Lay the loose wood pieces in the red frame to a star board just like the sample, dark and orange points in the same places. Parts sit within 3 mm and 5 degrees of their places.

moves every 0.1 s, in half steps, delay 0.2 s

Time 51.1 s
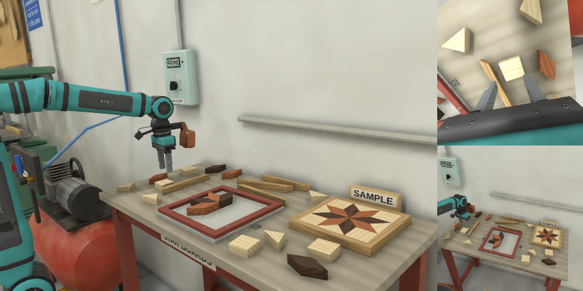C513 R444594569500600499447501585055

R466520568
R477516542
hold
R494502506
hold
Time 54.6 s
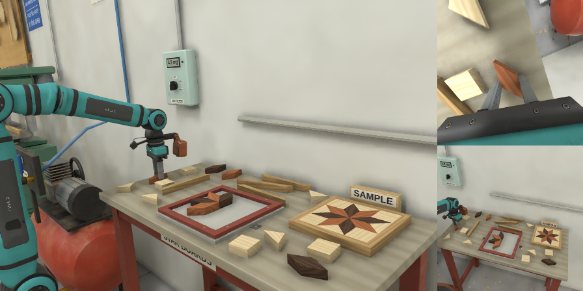C513 R434608588500600500450500587037

R504436493501502498500
R516424479501504498500
R533426459500508500500
R556448433500512500500
R572470414499516502500
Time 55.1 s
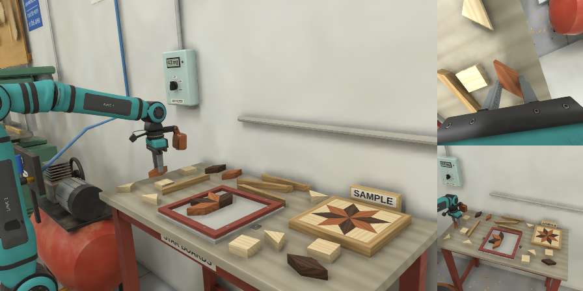C513 R435599588500600500451500587037

R583488401498520499500
R586496397498520499500
R589498395498520499500
R588498396498520499500
R589498395498520499500
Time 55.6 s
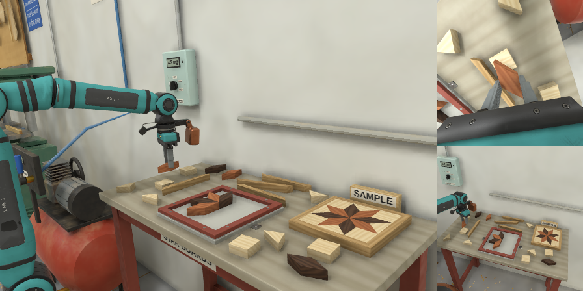C513 R450592570500600501462499592037

R589498395499520497500
R589500396499520497500
R589500396499520498500
R589498396498520500500
R589500396498520500500
